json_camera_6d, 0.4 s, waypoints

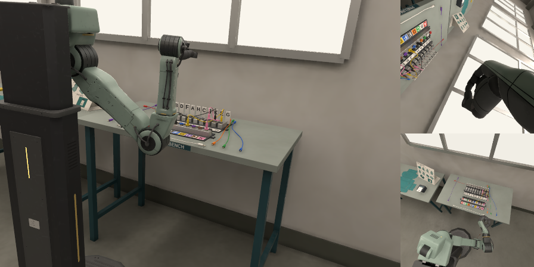R -31 -324 1317, 68 -4 73, -70 -34 63, 0, tips 22 49 127, 25 65 130, 8 52 81, -13 49 72. Base. Camera 1400, 7 -95 -31
{"arm": {"position": [-0.031, -0.324, 1.317], "rotation": [-0.223, 0.939, 0.263, -0.696, -0.343, 0.631], "gripper": 0.000, "thumb": [0.022, 0.049, 0.127], "index": [0.025, 0.065, 0.130], "middle": [0.008, 0.052, 0.081], "ring": [-0.013, 0.049, 0.072]}, "base": [0.000, 0.000, 0.000]}

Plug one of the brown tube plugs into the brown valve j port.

{"arm": {"position": [-0.029, -0.297, 1.317], "rotation": [-0.308, 0.915, 0.260, -0.640, -0.402, 0.654], "gripper": 0.004, "thumb": [0.022, 0.037, 0.129], "index": [0.024, 0.075, 0.130], "middle": [0.008, 0.053, 0.087], "ring": [-0.013, 0.049, 0.078]}, "base": [0.000, 0.000, 0.000]}
